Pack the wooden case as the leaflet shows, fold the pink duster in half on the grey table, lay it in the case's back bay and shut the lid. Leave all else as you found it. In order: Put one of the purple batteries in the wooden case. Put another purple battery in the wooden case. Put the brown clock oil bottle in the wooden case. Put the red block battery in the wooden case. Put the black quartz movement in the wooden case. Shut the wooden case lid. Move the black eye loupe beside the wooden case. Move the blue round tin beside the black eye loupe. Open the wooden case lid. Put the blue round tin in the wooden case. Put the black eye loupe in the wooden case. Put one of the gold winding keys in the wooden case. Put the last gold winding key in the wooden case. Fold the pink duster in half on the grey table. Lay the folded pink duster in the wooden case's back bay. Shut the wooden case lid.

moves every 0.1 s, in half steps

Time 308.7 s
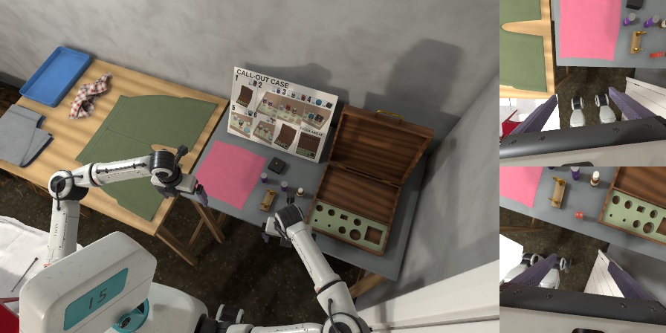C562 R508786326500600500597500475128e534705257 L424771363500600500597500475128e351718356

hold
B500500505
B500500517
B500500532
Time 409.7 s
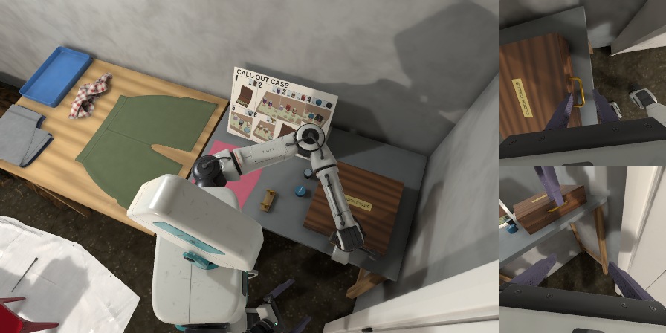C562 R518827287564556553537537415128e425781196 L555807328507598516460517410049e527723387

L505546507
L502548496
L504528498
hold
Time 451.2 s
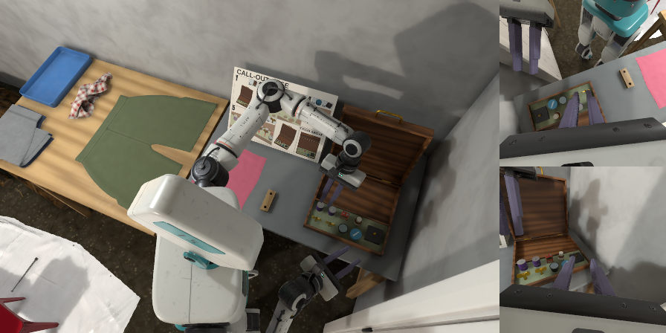C562 R560783316576542549554500416038e478800231 L542777358475593472420497560017e500716425

L495498508500466498500
L497498510500466498500
L497498510502464498500
L497500508502466498500
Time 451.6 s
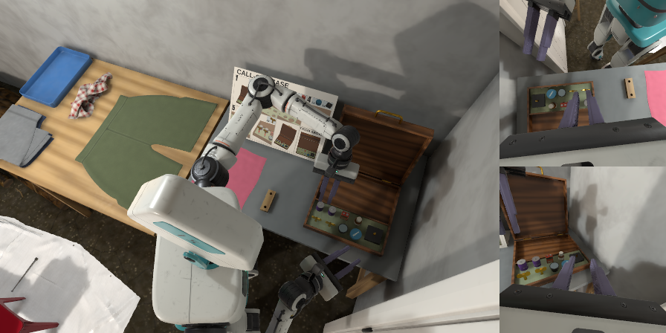C562 R560783316576542549554500416038e478800231 L541776360486593467406498534017e493716430

L497500508500468498500
L497500508500470498500
L497500508502474498500
L499500506502484498500
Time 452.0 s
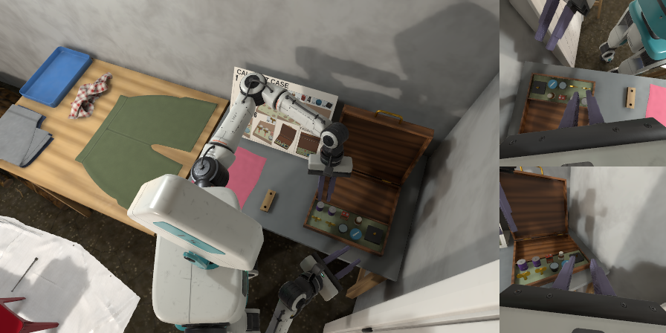C562 R560783316576542549554500416038e478800231 L541776361495594466401500514017e487717434

L500500502500494500500
hold
hold
hold
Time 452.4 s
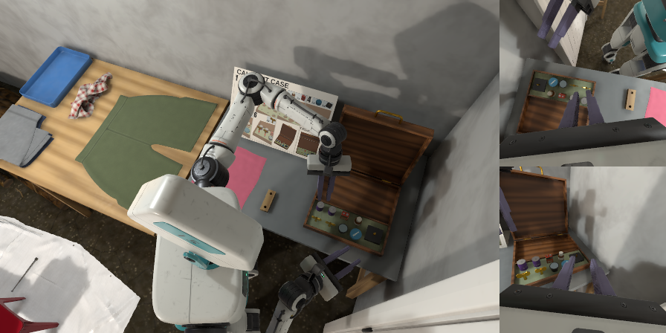C562 R560783316576542549554500416038e478800231 L541776362497594466400500509017e486717434

B500500504
B500500512
B500500520
L500500502 B500500528
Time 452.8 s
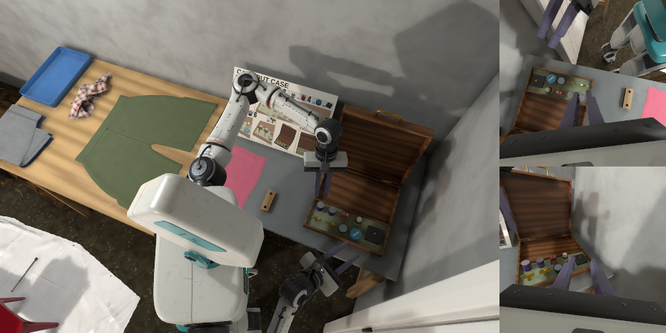C562 R559783321574542553558500419038e481800232 L538776366498594466400500504017e482717436

R500500502 B500500536
B500500543
L498500502 B500500550
L498500502500498500500 B500500556
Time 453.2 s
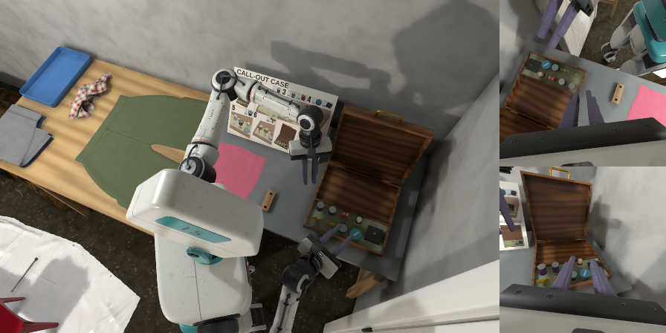C562 R557783335567542561567500426038e490800238 L530776377502594466400500492017e464718440

B500500562
B500500567
B500500571
R498500502500498500500 B500500575
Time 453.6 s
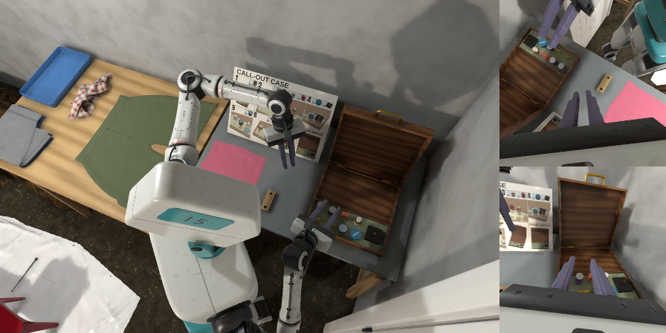C562 R546783361551542575583500443038e502800249 L511776396511594467405500469017e436718442

B500500578
B500500580
B500500581
B500500581
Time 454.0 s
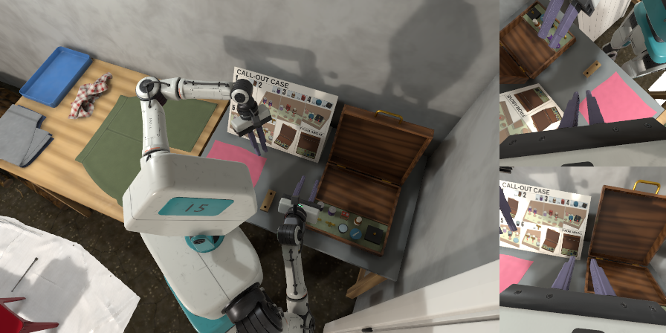C562 R532783382533542584593500463038e514800266 L489776409518594470414500449017e403718437

B500500581
B500500580
B500500577
B500500574
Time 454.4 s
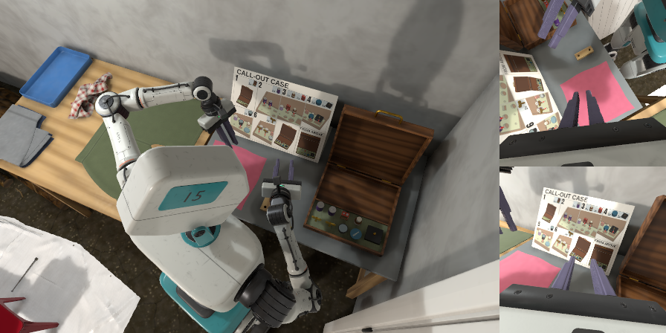C562 R507783404509542590599500490038e521800285 L459776418525594476431500428017e372718423

B500500571
B500500567
B500500561
R502500500 B500500555
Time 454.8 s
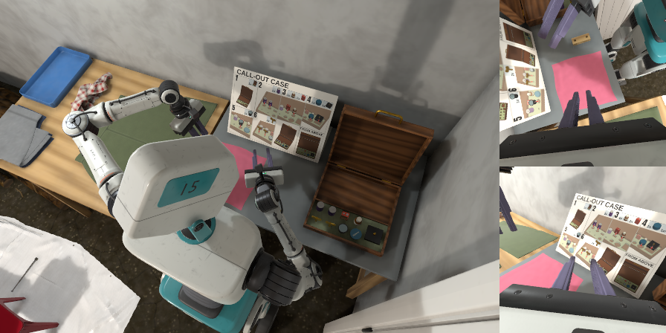C562 R486783415491542590600500510038e524800302 L436776419529594482447500415017e349718407

B500500549
B500500542
B500500534
R502500498 L502500500 B500500527
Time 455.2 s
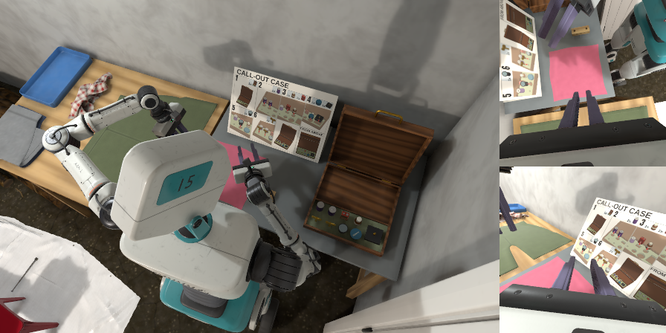C562 R472783420480542588598500522038e523800312 L423776418531594485457500410017e336718393

B500500519
B500500511
R502500500500502500500 L502500500500502500500
hold
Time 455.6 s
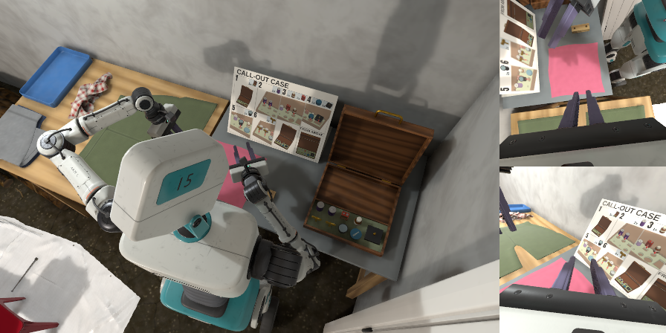C562 R469783421478542588597500524038e523800315 L420776417532594486459500409017e333718390

hold
hold
R500506496494492495500 L502508502500500500521
R501514492489484491500 L506518503500498500500
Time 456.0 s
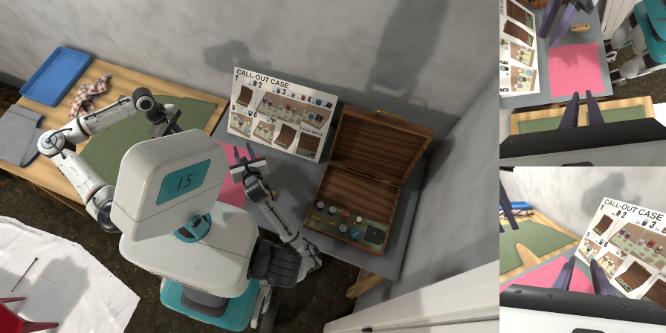C562 R470784420476545586596498528038e524800316 L420777418532594486459500409017e334718390

R503520490487478489500 L508526505
R503524488483476486500 L508530505500498500500
R503526488482474484500 L508530505
R503526488482472484500 L510530505500498500500
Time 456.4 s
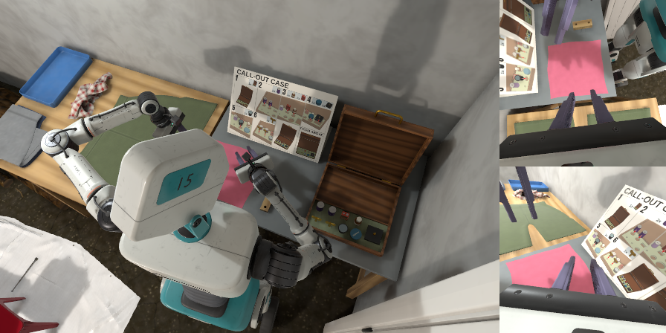C562 R470790417467558574589492546038e533795321 L422784419532594486460500408038e335719391

R505524487482472484500 L510530505500496500500
R506524485482472484500 L508532505
R506524485482472484500 L508532505500498500500
R506524485482474484500 L507530507500498500500
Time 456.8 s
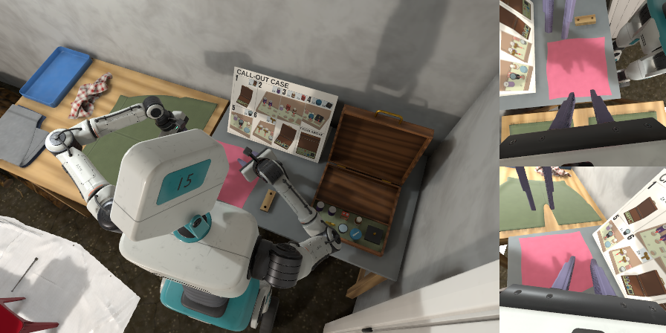C562 R472795414461572558576489564038e540788328 L424791420532594487462499407038e336721393

R508524485482474484500 L507530507502498500500
R508524485481472486500 L510530505502496500500
R508524485481472486500 L510530505
R508524485482474484500 L508530505500498500500e507504507
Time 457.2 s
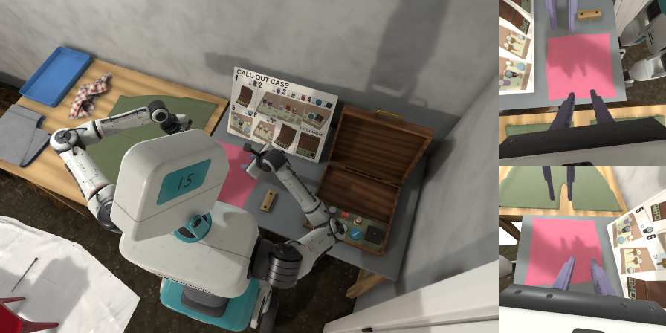C562 R473800411460583539559492580038e543783334 L426798421532594488464500407038e338724395

R506522485484474484500 L508532505500498498500e509502507
R508522483484474484500 L508532505
R510522483482472484500 L508530505500496500500
R510522485483474486500 L508530505
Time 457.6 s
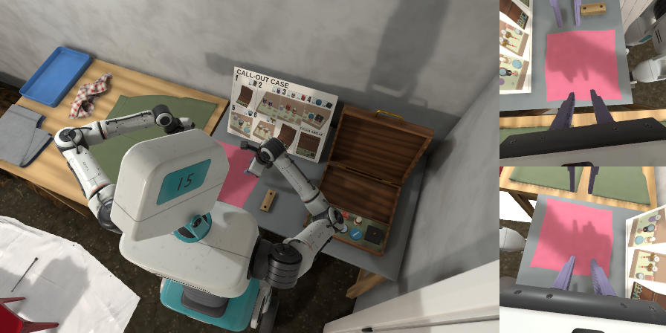C562 R475805407464591519541497591038e543778341 L427804422532594488466500406038e340725396

R507532489487480489500 L506538503
R507536493491488491500 L504540502
R502522496 L502524502
R500506500
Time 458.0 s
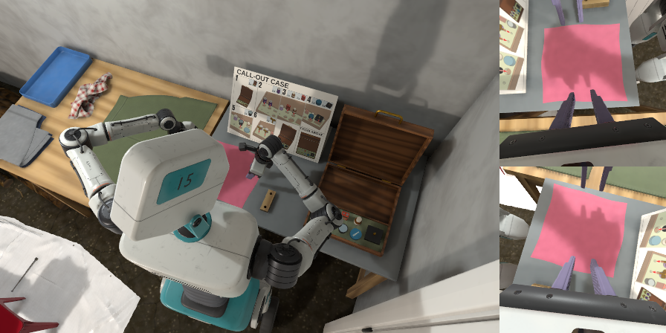C562 R476811406468594511533500594038e541776344 L428811423532594488466500406038e342727398

R500502500500500500500 L500500500
hold
hold
hold
hold
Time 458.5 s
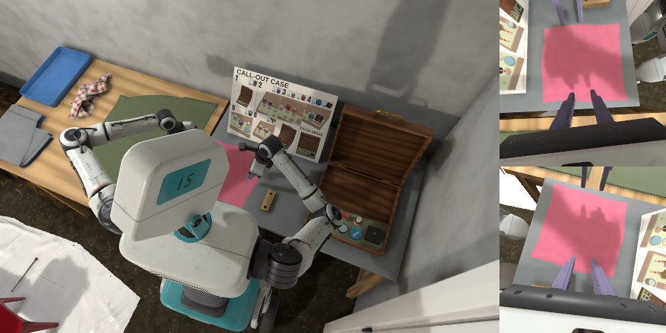C562 R476811406468594511533500594038e541776344 L428811423532594489466500406038e342728398

R500488484500508500500 L500490498500506500500
R499482468500514500500 L498484496500514500500
R499496468500514500500 L498496498500514500500
R500514478500510500500 L498512498500510500500
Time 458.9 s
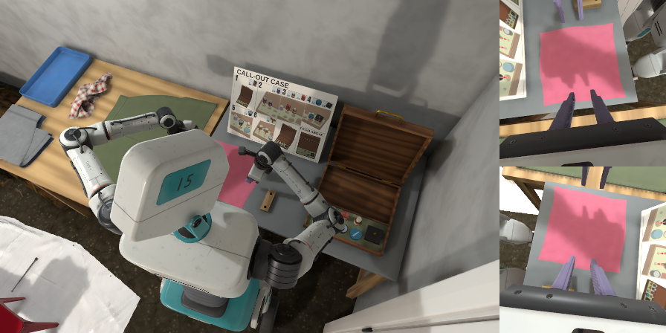C562 R476810400469594514542500591038e543778341 L428810422531594486459500409038e342727398

R499514490 L498514500
hold
L500500500
hold
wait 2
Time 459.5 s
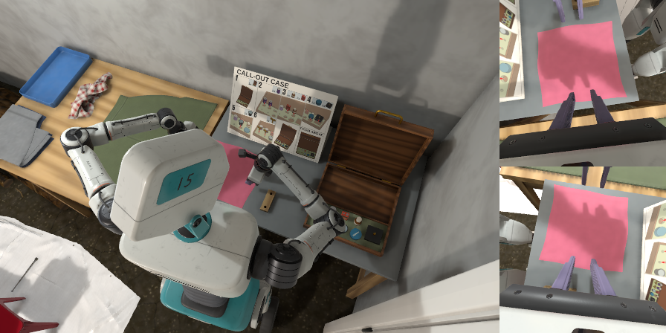C562 R476811399469594515542500591038e543779339 L428811422531594486458500409038e342728398

hold
R500518500 L500518500
R500536500 L500534500
R500542500 L502540500
R500536500500502500500 L502536500
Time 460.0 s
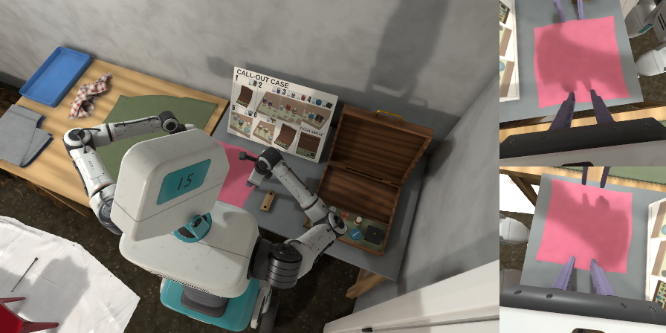C562 R476817399469594514542500591038e543781337 L428817422531594485458500409038e343730399

R500528500 L500530500e508506505
R500520500 L500518500
L500508500
hold
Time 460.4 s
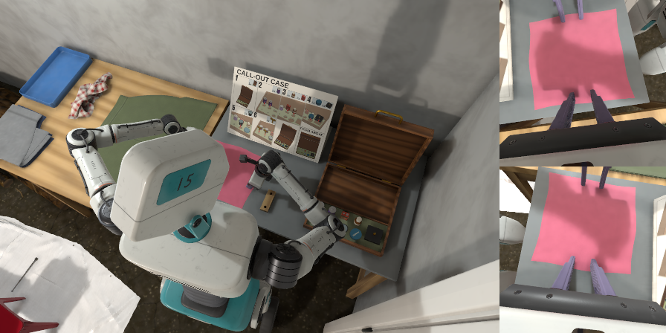C562 R476821399469594515543500590038e543782335 L428821422531594486458500409038e344731399

hold
R500504500500500500490 L500502500500500500490
R500504500500500500490 L500502500500500500490
R500504500500500500490 L500502500500500500490
hold
R502504500500500500490 L500502500500500500490
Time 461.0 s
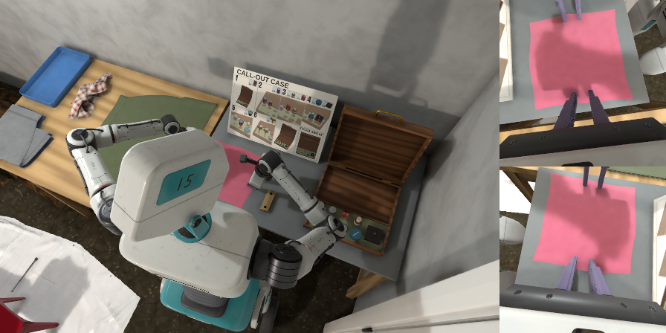C562 R476821399469594515543500590029e543782335 L428821422531594486458500409029e344731399

R502504502500500498490 L500502502500500500490
R502504502498500498490 L500502502500500500490
R502504500498500500490 L500502500500500500490
R502504500500500500493 L500502500500500500495
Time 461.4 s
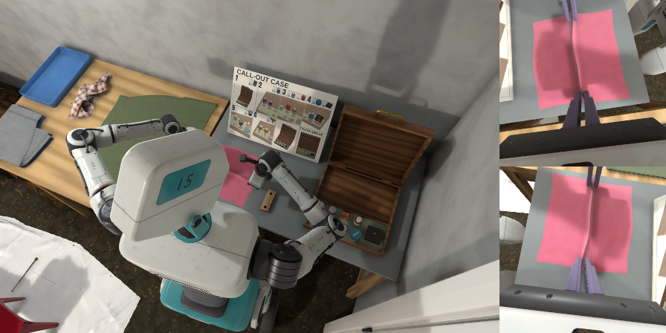C562 R476821400469594514543500590009e543782335 L428821422531594486458500409008e344731399

hold
hold
R500504500500500500495
hold
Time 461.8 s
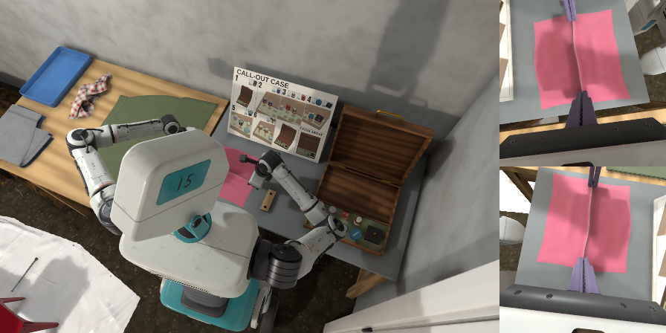C562 R476821399469594515543500590002e543782335 L428821422532594486458500409002e344731399

hold
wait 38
R502480502500500498500 L502478502
R501454508504500496500 L503452506504500498500
R508436521515500492500 L512434521517500494500
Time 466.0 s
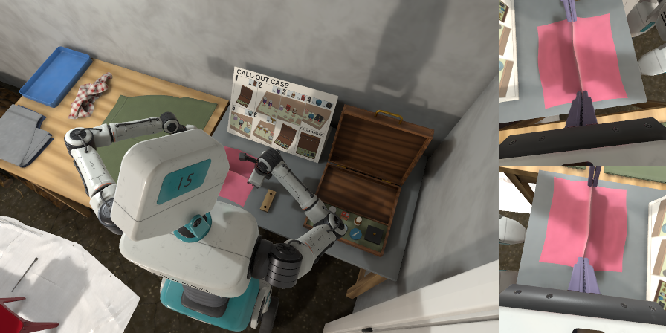C562 R476816400470594516543498590002e543781337 L428816423532594487458502409002e343730399

R515430534525498489500 L516432534525500489500
R520430542530498485500 L522432543530500485500
R521432547532500483500 L521434547532500483500e478482482
R521434547534500485500 L521432547534500484500e480480482
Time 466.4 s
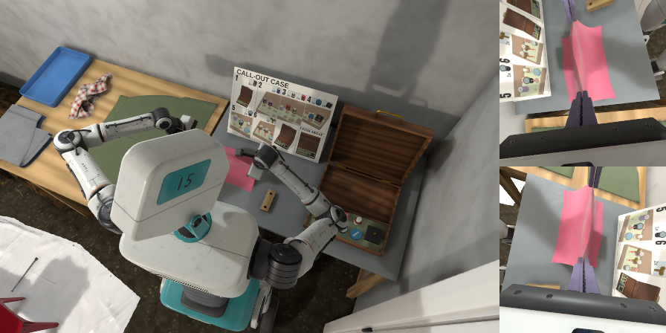C562 R480801409480591536541474588002e545774342 L432801431541591507459525412002e338726395

R521434545534500485500 L521432545534500484500
R521434545532500483500 L521434545532500485500
R520440542530500485500 L520440542530500485500
R511480525519500492500 L512482523517500492500
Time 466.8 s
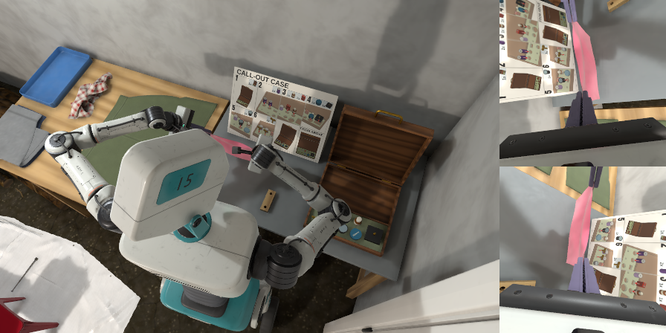C562 R484788418488583555537452580002e547769345 L437788440550583526463548421002e334723391

R502522502504500498500 L502524500504500498500
R487534470496500502500 L487534470496500502500
R474526443494500503500 L474526445492500503500
R467520430491500505500 L467520432492500503500
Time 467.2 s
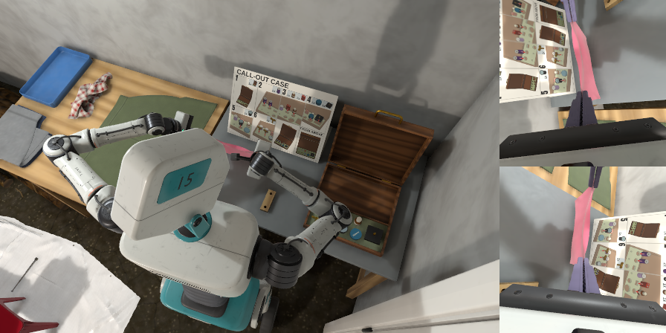C562 R482792413489581557537450578002e547773342 L435792436551582527463549421002e332726389

R467522432489500505500 L467522432491500505500
R469532436483500506500 L469530436485500506500
R470540439479500510500 L470540439479500510500
R474550445472500513500e495514487 L474550443472500513500e504498504
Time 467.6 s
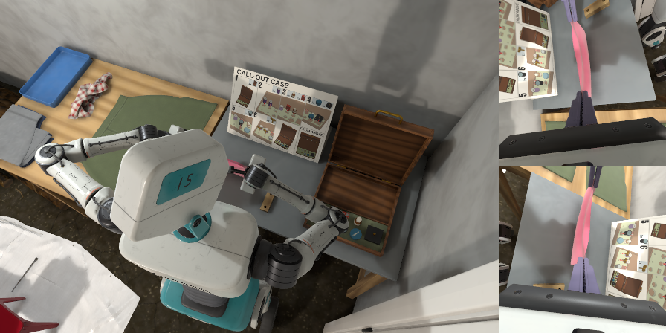C562 R475798399484586548539461583002e545777339 L428798421547586519461539417002e327727383

R475558449468500515500e488528477 L477556447468500515500
R477560451466500515500 L477558453466500516500
R477558451468500515500 L477558451466502516500
R479552455470500513500 L479552455472500513500
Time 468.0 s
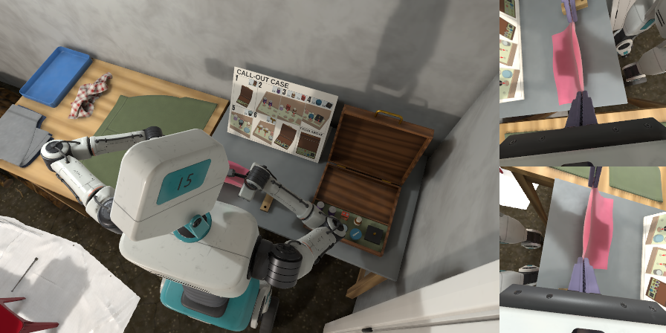C562 R470811388475593526542487590002e543783334 L422811410536593496458513410002e330728387

R482544460477500512500 L482544462477500512500
R485532468487500509500 L485534468485500506500
R490522477494500503500 L488522477
R493510487 L494510485500500502500
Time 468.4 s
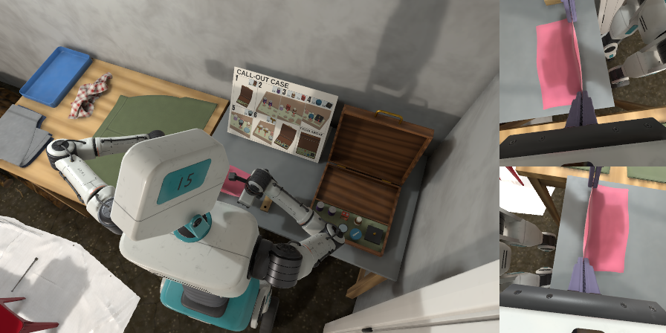C562 R467819381469594515543500590002e542786329 L419818403532594486458501409002e331730388

hold
hold
hold
R500500500500500500532 L500500500500500500532
hold
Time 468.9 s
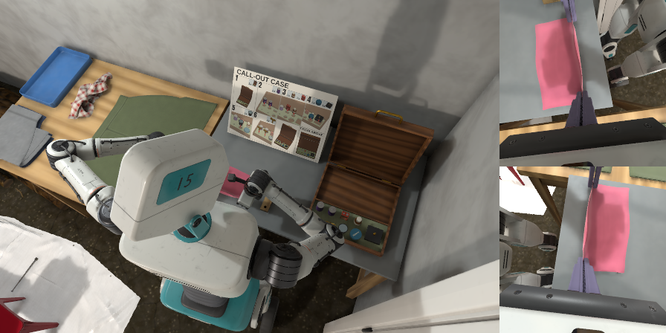C562 R466819380469594514543500591002e542786329 L419819402531594486458500409002e331730389

hold
hold
hold
hold
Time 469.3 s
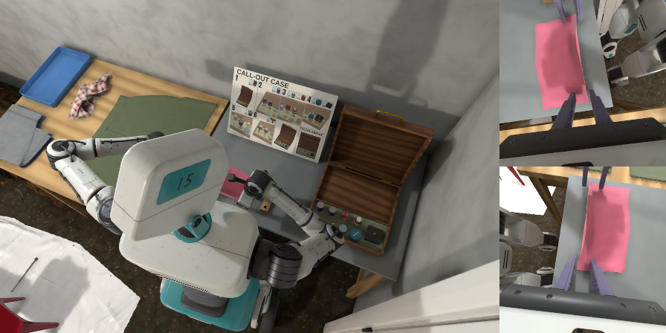C562 R466819380469594514543500591034e542786329 L419819402531594486458500409034e331730389

R500498500 L500498500
R498484496 L498484498
R497468494 L496470496
R497464494 L497464494
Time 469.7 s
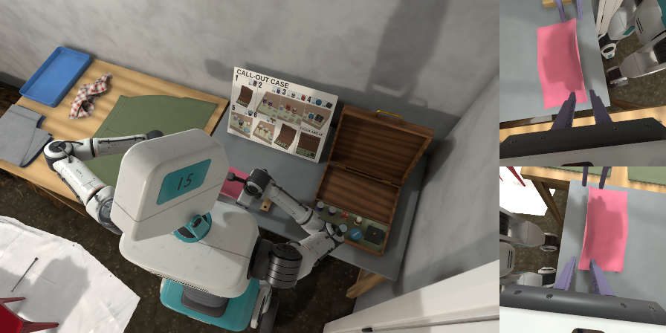C562 R466814379469594514543500591034e542786331 L418814402531594486458500409034e330729387

R496468496e502486520 L498466496
R498480498e506488515 L498480496
hold
hold
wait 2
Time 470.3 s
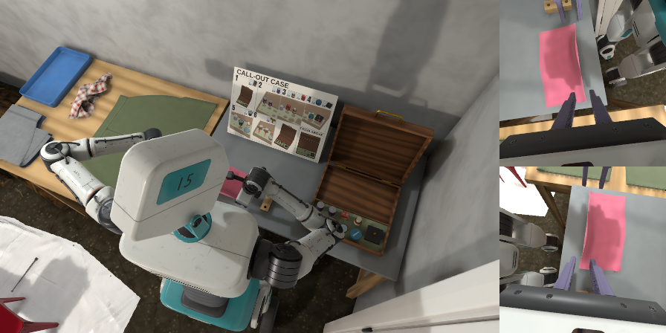C562 R466811379469594514543500590034e542784333 L418811401531594486458500409034e329728386

hold
hold
R502526504 L502526504
R505550507 L503550506498500498500
R505548507 L504550504
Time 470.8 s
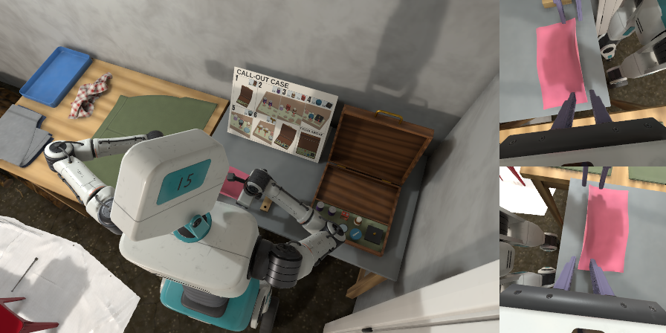C562 R466818380469594514542501591034e543785331 L419818402531594485458500409034e330730387

R502534502502500500500 L500534502500500500500e509506509
R500518500 L500518500e505496507
Le502498502
hold
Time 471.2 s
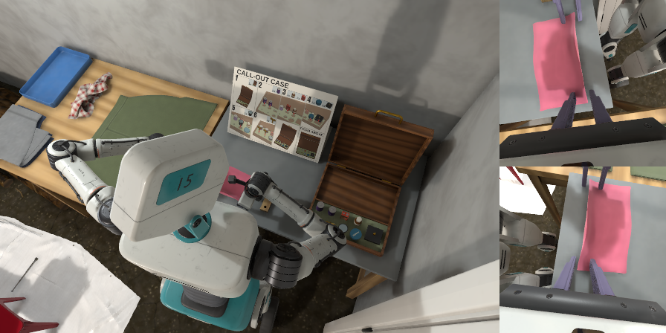C562 R466821380469594515542499591034e544786328 L419821402531594485457500410034e332730389

hold
R500502500498500500466 L500502500500500500466
hold
hold
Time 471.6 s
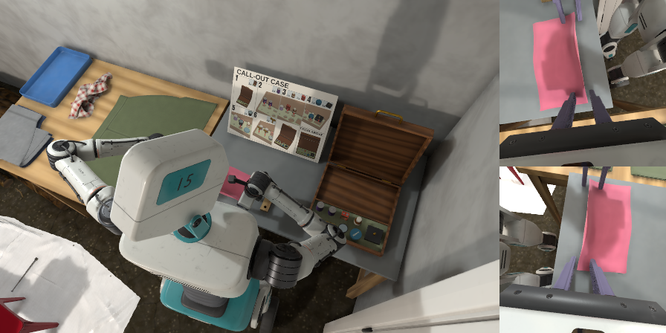C562 R466821380469594515542500591033e543786329 L419821402532594486457500410034e331730389

hold
hold
hold
hold
hold
